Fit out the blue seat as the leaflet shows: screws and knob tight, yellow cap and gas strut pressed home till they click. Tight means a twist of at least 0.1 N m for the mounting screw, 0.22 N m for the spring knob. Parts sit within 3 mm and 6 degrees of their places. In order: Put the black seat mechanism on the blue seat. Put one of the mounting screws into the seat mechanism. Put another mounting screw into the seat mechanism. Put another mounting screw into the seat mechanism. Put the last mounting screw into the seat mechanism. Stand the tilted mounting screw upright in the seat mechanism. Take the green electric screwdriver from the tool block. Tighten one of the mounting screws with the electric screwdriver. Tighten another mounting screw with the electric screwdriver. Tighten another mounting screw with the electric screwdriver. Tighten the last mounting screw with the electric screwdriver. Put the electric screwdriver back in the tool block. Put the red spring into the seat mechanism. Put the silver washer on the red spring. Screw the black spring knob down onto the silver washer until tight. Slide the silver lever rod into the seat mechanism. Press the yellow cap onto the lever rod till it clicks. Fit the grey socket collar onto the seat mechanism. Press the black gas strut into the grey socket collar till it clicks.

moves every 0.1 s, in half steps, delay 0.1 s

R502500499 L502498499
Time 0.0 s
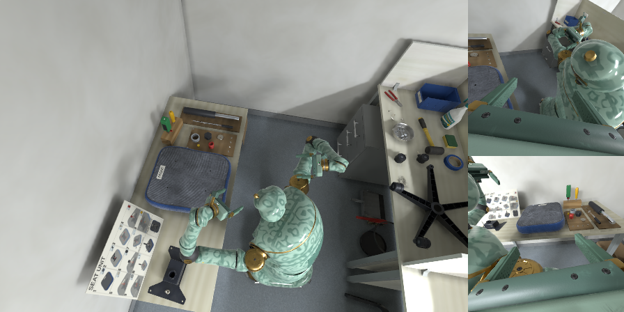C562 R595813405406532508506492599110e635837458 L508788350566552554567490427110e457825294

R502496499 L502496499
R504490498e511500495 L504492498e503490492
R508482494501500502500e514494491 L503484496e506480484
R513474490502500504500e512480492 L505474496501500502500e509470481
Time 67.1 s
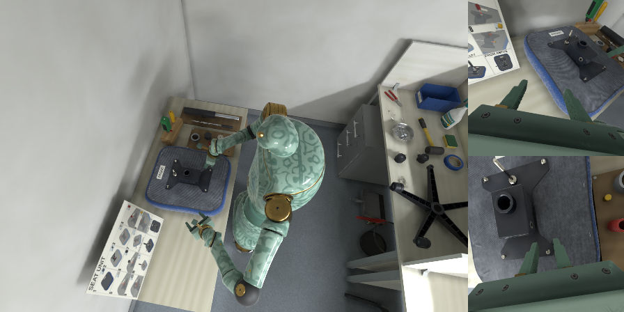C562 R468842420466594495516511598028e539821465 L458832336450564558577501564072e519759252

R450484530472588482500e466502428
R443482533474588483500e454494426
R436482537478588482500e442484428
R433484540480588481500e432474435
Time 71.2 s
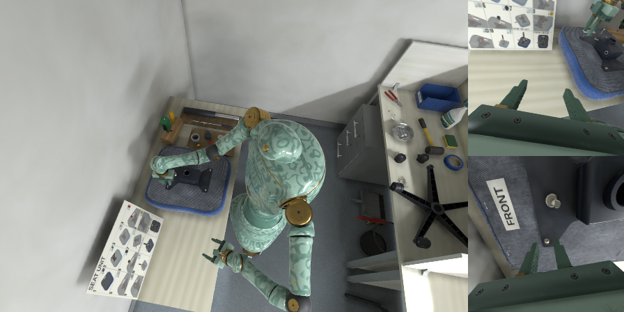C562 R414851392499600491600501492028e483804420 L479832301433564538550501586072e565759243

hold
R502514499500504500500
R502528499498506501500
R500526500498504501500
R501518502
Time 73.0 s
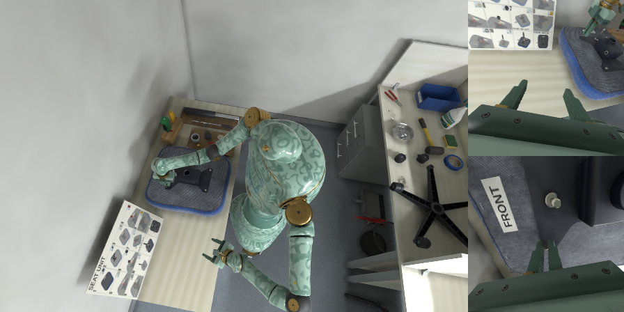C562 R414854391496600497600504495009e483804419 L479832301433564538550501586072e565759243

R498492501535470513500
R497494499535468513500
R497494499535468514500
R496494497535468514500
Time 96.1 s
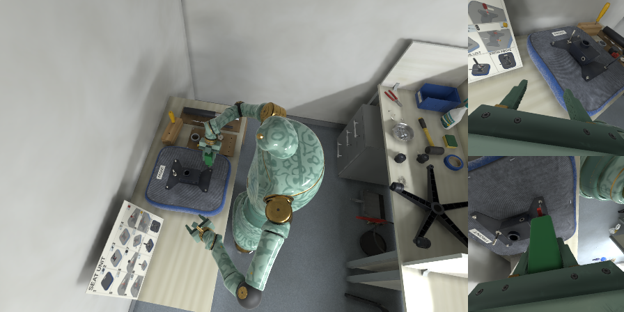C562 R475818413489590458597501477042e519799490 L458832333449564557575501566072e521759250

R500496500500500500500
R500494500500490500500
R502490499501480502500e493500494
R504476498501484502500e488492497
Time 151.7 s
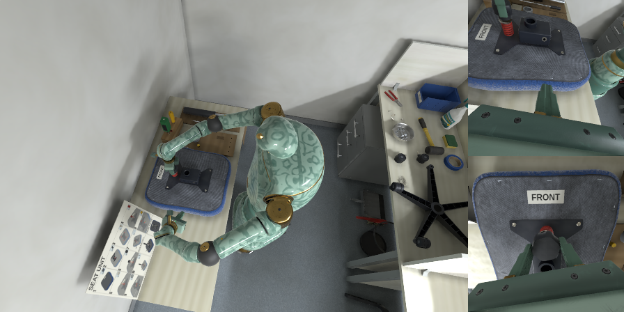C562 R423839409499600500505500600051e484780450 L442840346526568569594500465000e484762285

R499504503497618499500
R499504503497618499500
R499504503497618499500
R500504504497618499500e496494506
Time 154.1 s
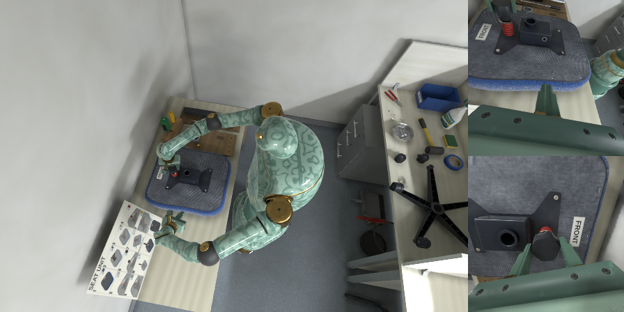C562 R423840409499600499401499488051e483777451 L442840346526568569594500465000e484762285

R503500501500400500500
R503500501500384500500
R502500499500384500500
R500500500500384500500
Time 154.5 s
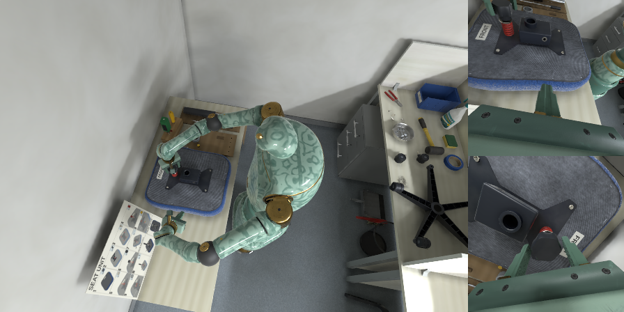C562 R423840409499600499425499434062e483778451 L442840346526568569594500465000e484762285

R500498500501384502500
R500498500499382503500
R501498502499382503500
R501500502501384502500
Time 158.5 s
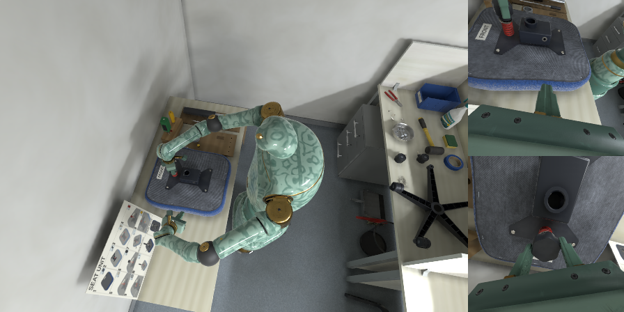C562 R423840409499600500519500402051e483779450 L442840346526568569594500465000e484762285

R503498501496618497500
R503498501496618497500
R503498501497618499500
R503498501499618498500
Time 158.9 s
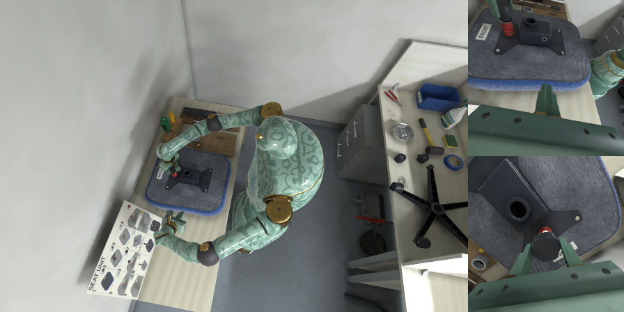C562 R423840409499600500428499431051e483778450 L442840346526568569594500465000e484762285

R503498501499610498500
R503498501497568499500
hold
hold
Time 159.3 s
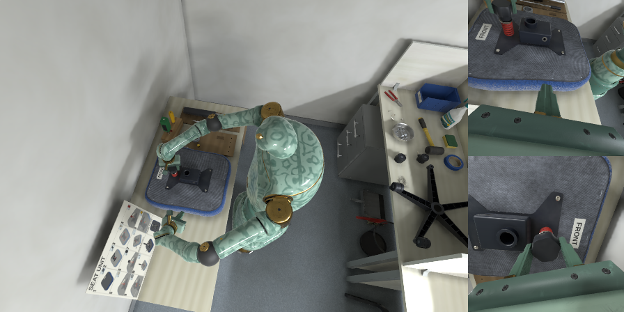C562 R423840409499600499401499488051e483778451 L442840346526568569594500465000e484762285

hold
R503498501500450500511
R503498501500402500500
R503498501500384500500e500496500
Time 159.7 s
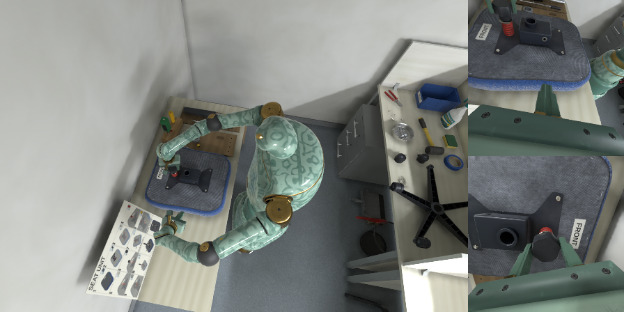C562 R423840409500600499407499463062e483779450 L442840346526568569594500465000e484762285

R500500500499384503500
R500500500499382503500
R502500499501382502500
R500498500501384502500
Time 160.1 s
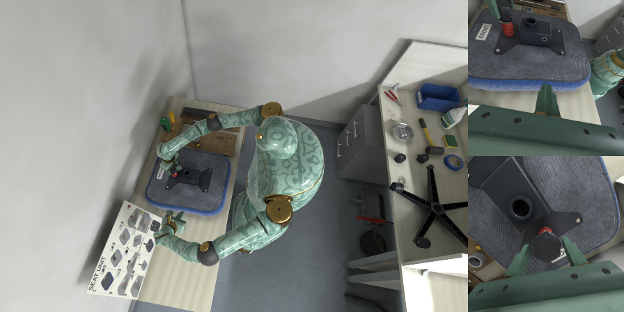C562 R423840409499600499460499408062e483779451 L442840346526568569594500465000e484762285

R500500500501382502500
R502500499501382502500
R502500499501384502500
R501500502501384502500
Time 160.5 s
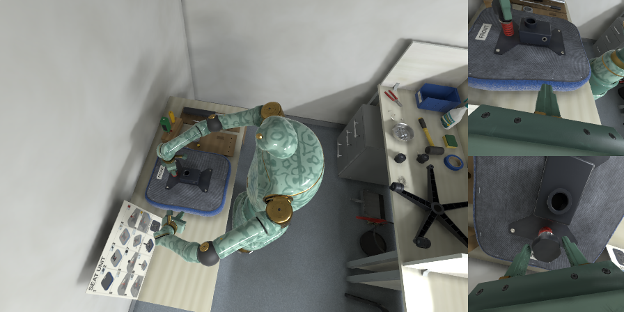C562 R423840409499600499555500417062e484780450 L442840346526568569594500465000e484762285

R501500502501382502500
R500498500501382502500
R502498499501384502500e496496500
R502498499501384502500
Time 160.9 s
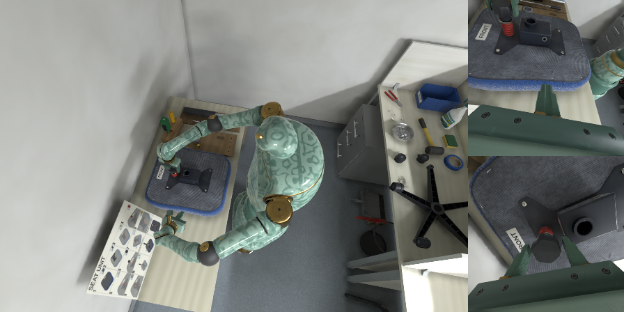C562 R423841409499600499598501480062e484780450 L442840346526568569594500465000e484762285

R500498500501382502500
R500500500501382502500
R501500502501382502500
R503500501501382502500
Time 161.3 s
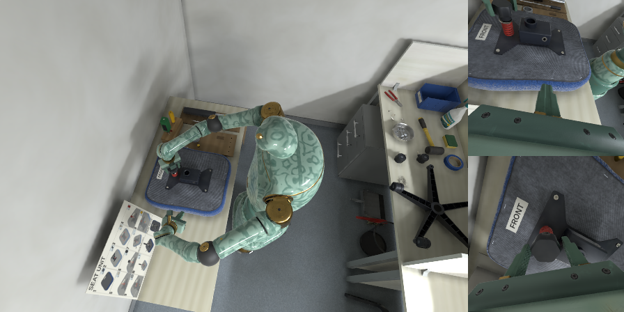C562 R423841409499600499570501571062e484780450 L442840346526568569594500465000e484762285

R502500499501382502500
R500498500501384502500
R500498500501384502500
R502500499501384502500
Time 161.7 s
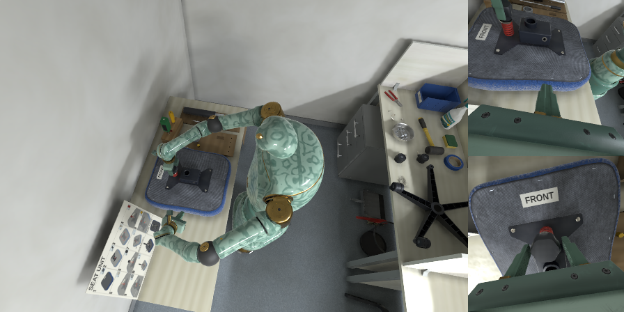C562 R423841409499600499489501599062e484781450 L442840346526568569594500465000e484762285

R502500499501390502500
R500498500500434500500
R500498500500484500485e497494504
R500500500500546500500
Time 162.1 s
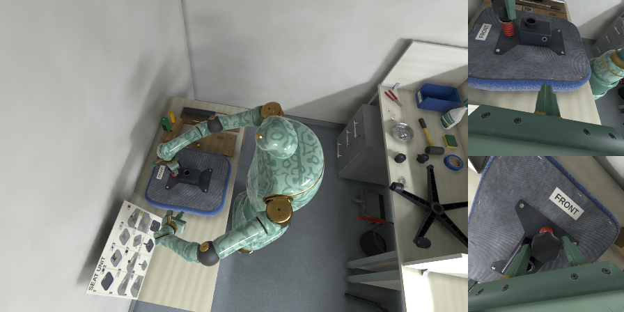C562 R423841409499600499433500574062e484780450 L442840346526568569594500465000e484762285

R501500502500594500500
R501500502499614498500
R501500502499618498500
R501498502497618499500
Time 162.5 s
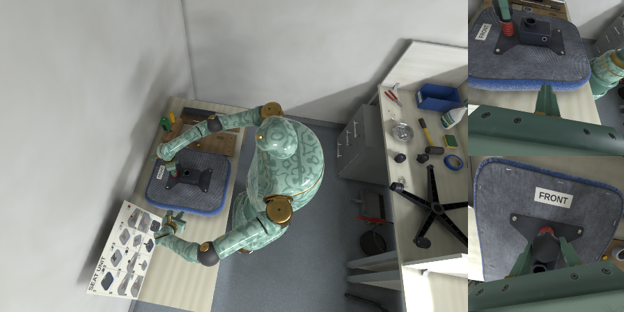C562 R423841409499600500494500600051e484780450 L442840346526568569594500465000e484762285

R501498502497618499500
R501498502497616499500
R501498502497616499500
R501498502497618499500
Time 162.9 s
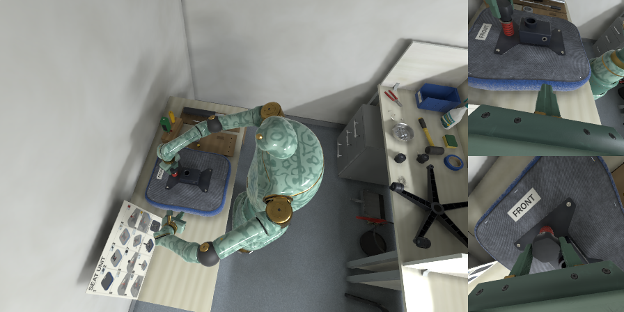C562 R423841409499600500574501567051e484780449 L442840346526568569594500465000e484762285

R501498502497618499500e498492505
R501498502497618499500
R502498504497616499500
R502498504499616498500
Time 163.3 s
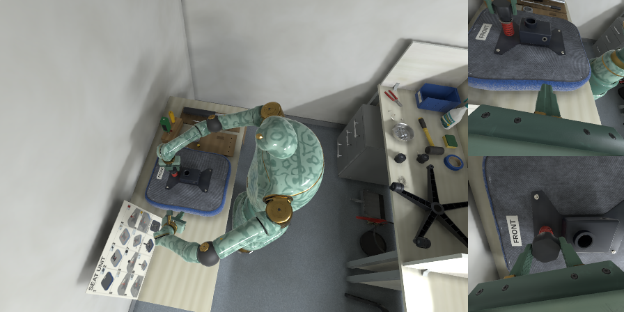C562 R423841409499600500600501495051e483779450 L442840346526568569594500465000e484762285

R502500504499618498500
R504500503499616498500
R504498503498616496500
R504498503498616496500
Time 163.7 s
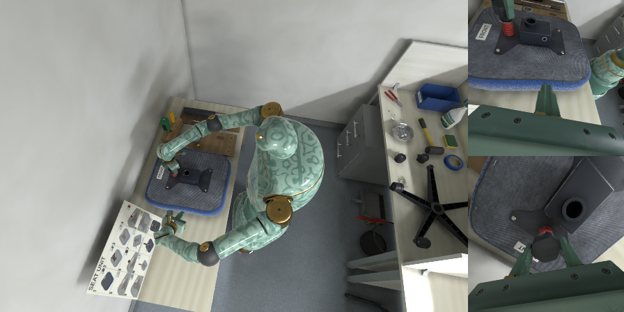C562 R423841409499600500550501413051e483779450 L442840346526568569594500465000e484762285

R504498503496616497500
R503498501496618497500
R503498501496618497500
R503498501497618499500
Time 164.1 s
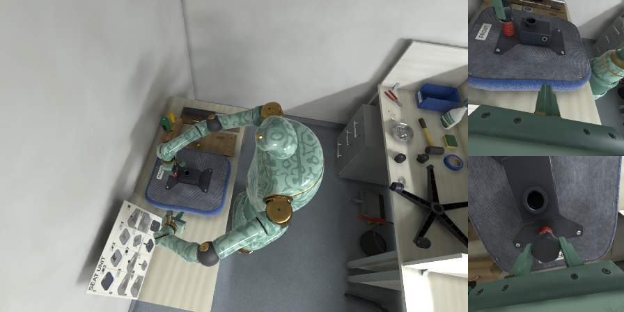C562 R423841409499600500464500407051e483779450 L442840346526568569594500465000e484762285

R503498501497618499500e496492506
R503498501497616499500
R503498501497608499500
R503498501497566499500
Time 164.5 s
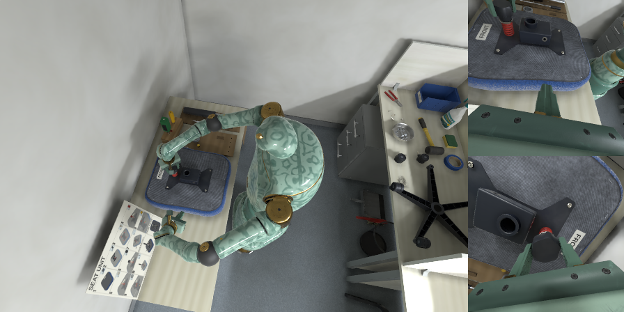C562 R423841409499600500409499459051e483778450 L442840346526568569594500465000e484762285

R503498501497524499500
hold
hold
R503498501500450500511
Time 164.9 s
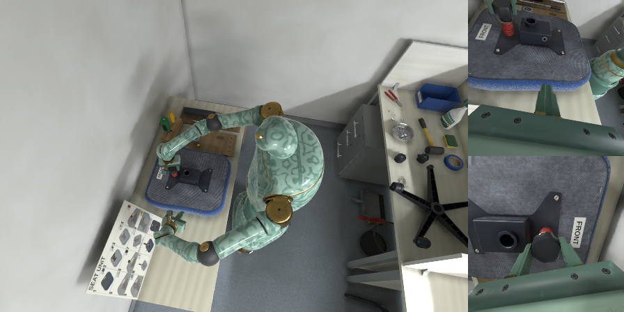C562 R423841409499600499401499488050e483778450 L442840346526568569594500465000e484762285

R503498501500400500500
R502500499499384503500
R500500500499384503500
R501500502501382502500
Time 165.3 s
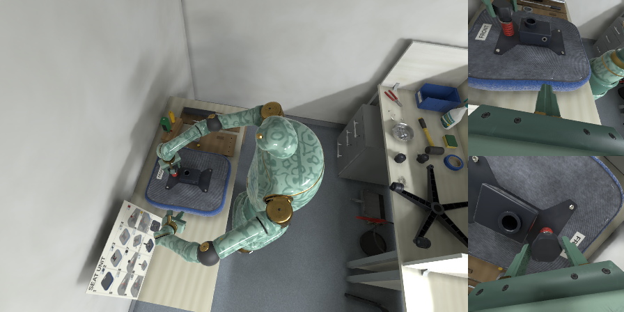C562 R423841409499600499432499427062e483779450 L442840346526568569594500465000e484762285

R500500500501382502500
R502498499501382502500
R503498501501384502500
R501500502501384502500
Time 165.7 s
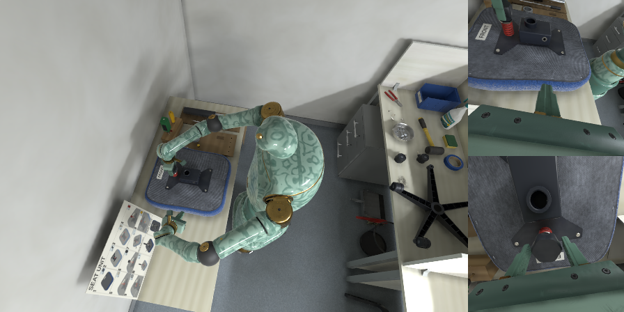C562 R423841409499600499515499401062e484780450 L442840346526568569594500465000e484762285

R500500500501384502500
R500500500501382502500e497494499
R500498500501384502500
R500498500501384502500
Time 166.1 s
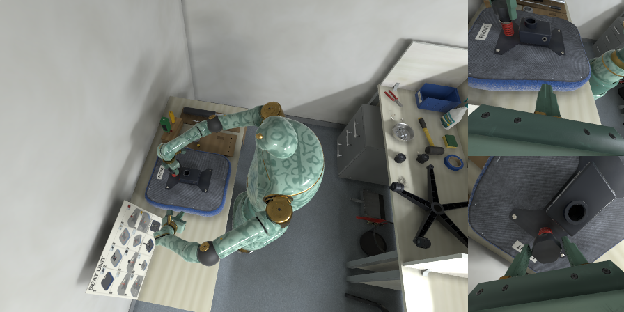C562 R423841409499600499580500440062e484780450 L442840346526568569594500465000e484762285

R502500499501384502500
R503500501501384502500
R503500501501382502500
R500498500501382502500
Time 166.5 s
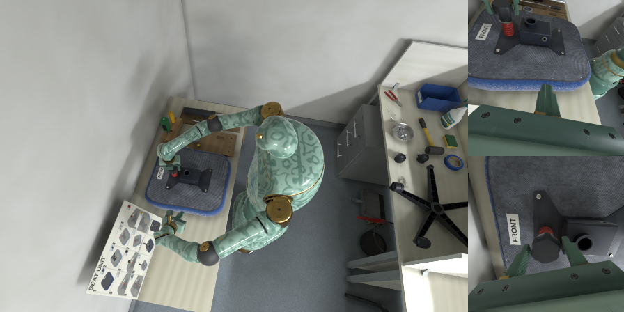C562 R423841409499600499597501523062e484780450 L442840346526568569594500465000e484762286

R499498498501382502500
R500498500501382502500
R502500499501384502500
R502500499501384502500
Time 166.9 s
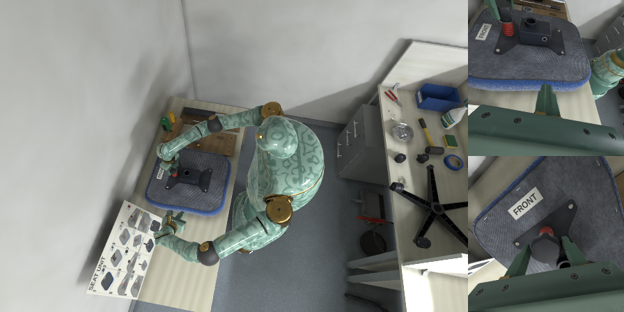C562 R423841409499600499532501595062e484781449 L442840346526568569594500465000e484762286

R500500500501384502500
R501498502501382502500
R503498501501392502500e496496506
R500500500500432500500
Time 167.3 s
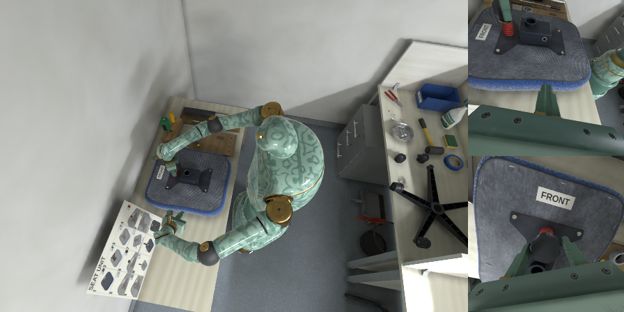C562 R423841409499600499448500585062e484780450 L442840346526568569594500465000e484762286

R500500500500484500485
R502498499500546500500
R501498502500594500500
R501498502499614498500
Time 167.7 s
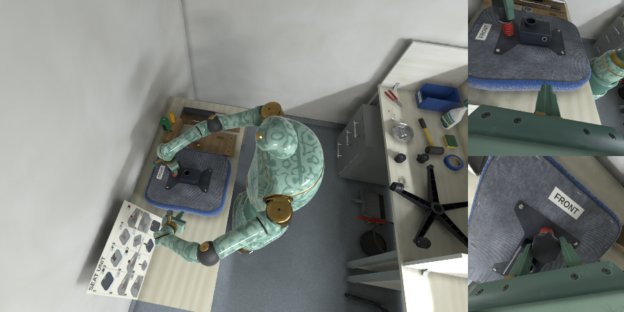C562 R423841409499600499444500583051e484780450 L442840346526568569594500465000e484762285

R501498502497618499500
R501498502497618499500
R501498502497618499500
R501498502497616499500
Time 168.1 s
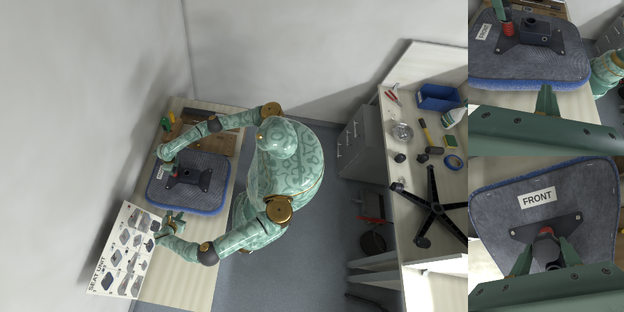C562 R423841409499600500538500592051e484780449 L442840346526568569594500465000e484762285

R501498502497616499500
R501498502497618499500
R501498502497618499500e499494507
R502498504497616499500
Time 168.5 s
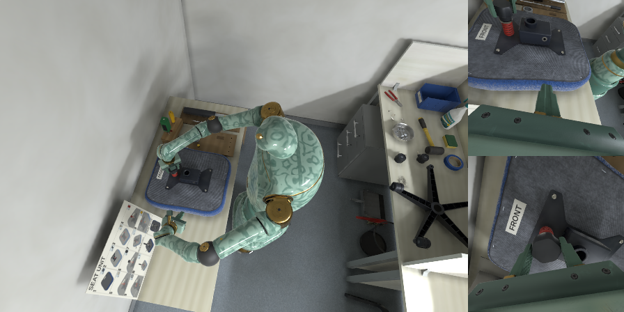C562 R423842409499600500596501529051e484780449 L442840346526568569594500465000e484762285

R502498504497618499500
R502498504497618499500
R502498504499618498500
R502498504499618498500
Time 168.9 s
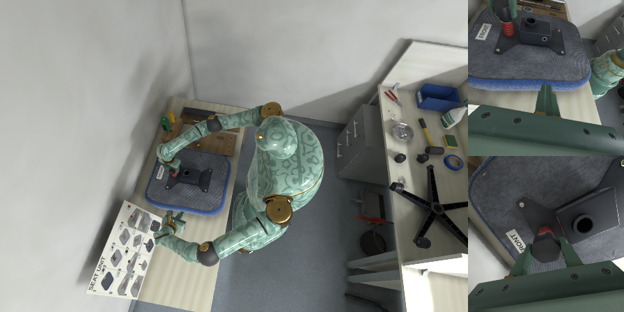C562 R423842409499600499588501453051e483780450 L442840346526568569594500465000e484762285

R504498503499616498500
R504498503498616496500
R504498503496618497500
R504498503496618497500
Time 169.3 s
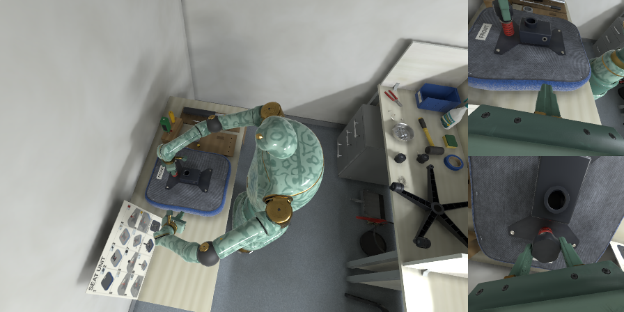C562 R423842409499600500508500400051e483780449 L442840346526568569594500465000e484762285

R503498501496616497500
R503498501496616497500e498492505
R503498501497616499500
R503498501497618499500
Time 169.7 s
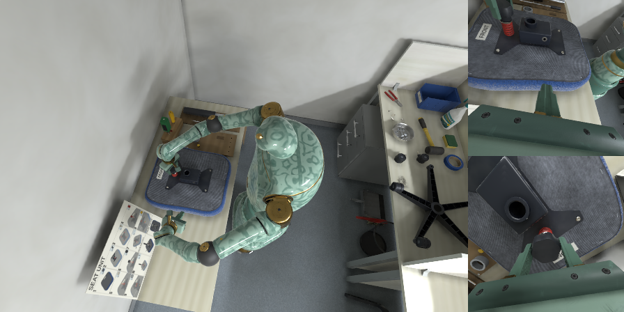C562 R423842409499600500436500423051e483779449 L442840346526568569594500465000e484762285

R503498501497610499500
R503498501497568499500
hold
hold
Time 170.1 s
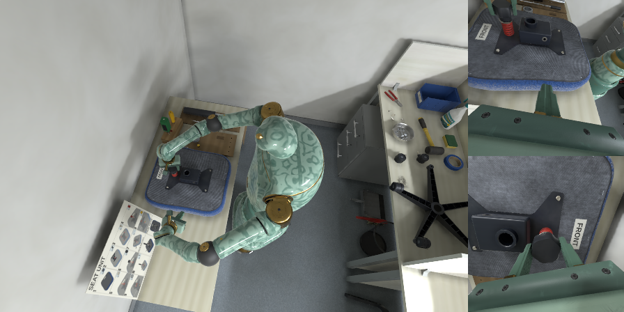C562 R423842409499600499401499488051e483779450 L442840346526568569594500465000e484762285

hold
R503498501500450500511
R503498501500400500500
R503498501498384501500
